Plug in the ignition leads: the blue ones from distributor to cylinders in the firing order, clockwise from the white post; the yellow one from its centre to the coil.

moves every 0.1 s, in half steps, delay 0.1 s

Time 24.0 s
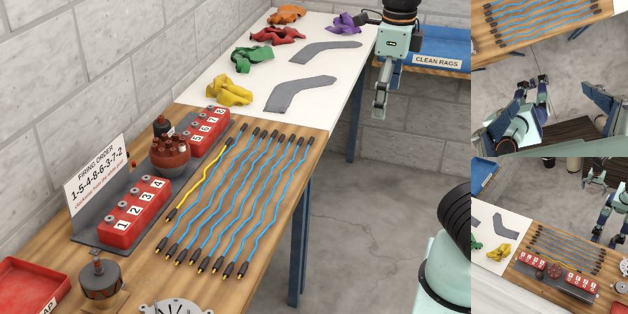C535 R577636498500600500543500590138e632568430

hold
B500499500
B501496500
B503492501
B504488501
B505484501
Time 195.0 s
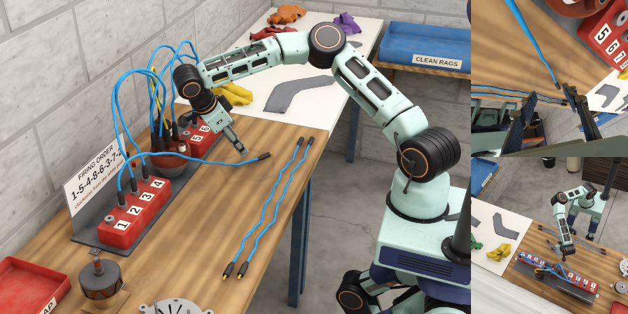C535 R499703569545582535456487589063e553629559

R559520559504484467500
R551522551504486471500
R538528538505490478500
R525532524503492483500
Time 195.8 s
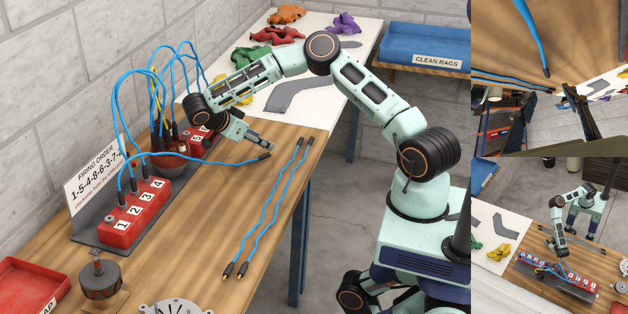C535 R514712583562564546441500581063e551636562

hold
hold
R499516503500500500463
R501532506
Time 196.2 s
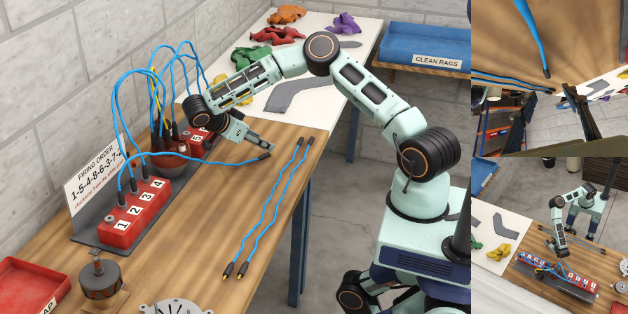C535 R514713583562564546441499580063e551637563

R502540508
R503540507500502500500
R503538505
R499532503
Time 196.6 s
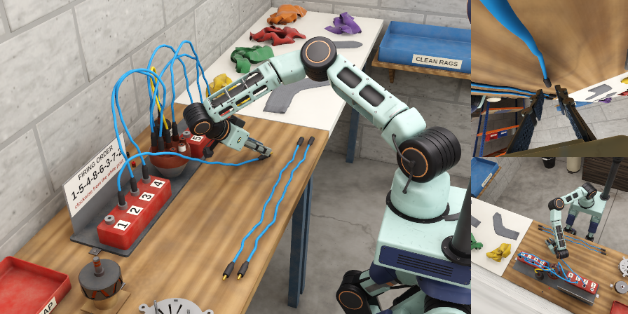C535 R514721584562564545441500581026e550641564

R500520500
R500510500
hold
hold
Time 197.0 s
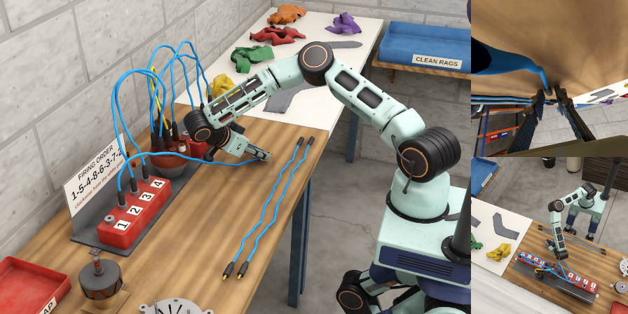C535 R514725585562564545441500581026e549643564

R500502500500500500490
R500502500500500500490
R500502500500500500490
R500502500500500500480
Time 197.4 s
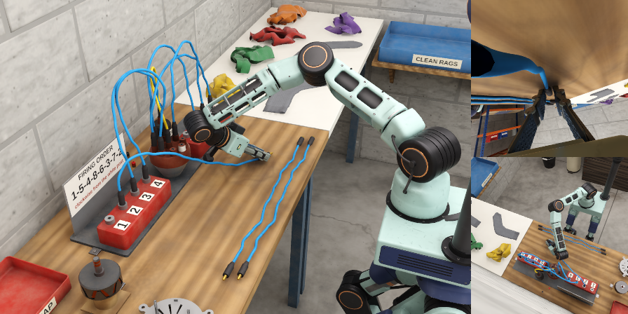C535 R514726585562564545441500581016e549644564

hold
hold
hold
hold
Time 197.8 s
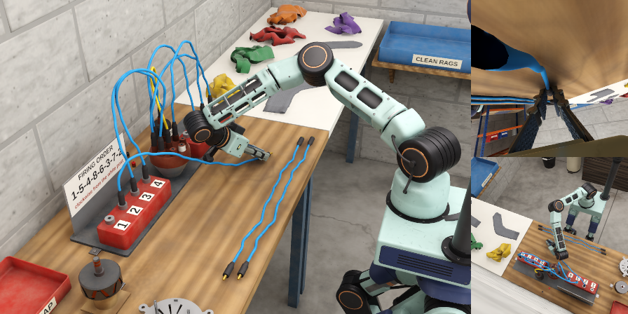C535 R514726585562564545441500581014e549644564

hold
hold
R500492500498502505500
R500478500499506512500
R497458499498510519500
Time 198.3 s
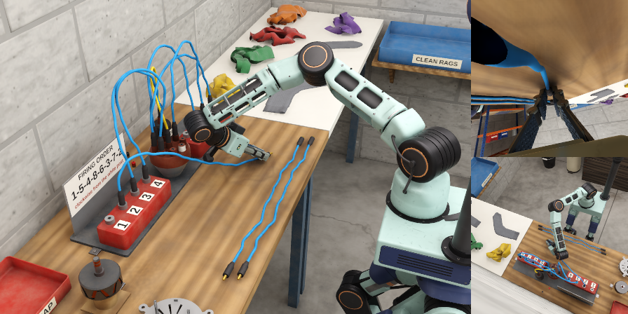C535 R514724585561565544442498582014e551641565

R494446496497514526500
R488446494496516529500
R481454492495516531500
R472464487496518533500
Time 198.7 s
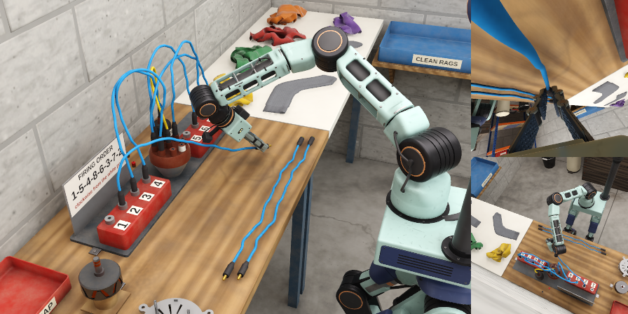C535 R512714584551578537452490587014e560631567

R468472484495518531500
R465474486495516531500
R465476486494516534500
R465476483494518534500
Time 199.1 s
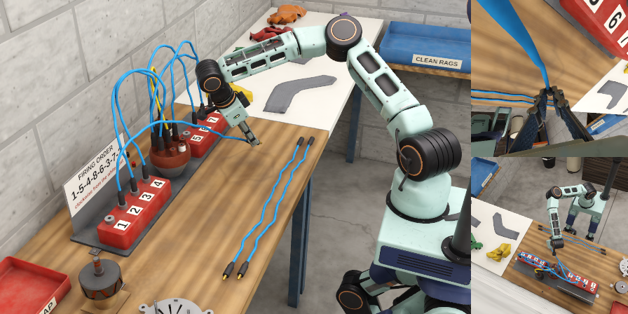C535 R506708581537588529465484592014e565627567

R466476485496518533500
R464476484496518533500
R465476483494516534500
R464476484494516534500
